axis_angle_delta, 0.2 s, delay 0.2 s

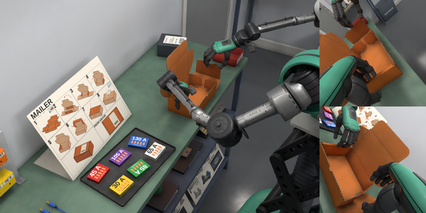R 511 -55 1024, 22 16 -96, 66 71 27, 52, tips 15 13 124, 21 80 125, 4 81 125, -12 81 122, -28 83 109. L 508 193 961, 3 -2 -100, -18 98 -2, 35, tips 15 -24 124, 21 -74 126, 4 -72 122, -13 -71 121, -28 -73 109. Base. Camera -252 1230 2043, 49 -58 -65, -77 -64 -1

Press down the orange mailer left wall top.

right position: 3.0 -4.0 -0.5; rotation: 0.25 -0.24 0.94 17.3; gripper: 5.2; thumb: 0.0 0.0 0.0; index: 0.0 -0.1 0.0; middle: 0.0 0.1 0.0; ring: 0.0 0.0 0.0; little: 0.0 -0.1 0.0
left position: -0.1 0.2 -1.4; rotation: 0.74 0.68 -0.01 2.3; gripper: 4.0; thumb: 0.0 0.0 0.0; index: -0.1 0.7 -0.1; middle: -0.2 -1.7 0.8; ring: 0.0 0.0 0.0; little: 0.0 0.0 0.0
base: 0.0 0.0 0.0
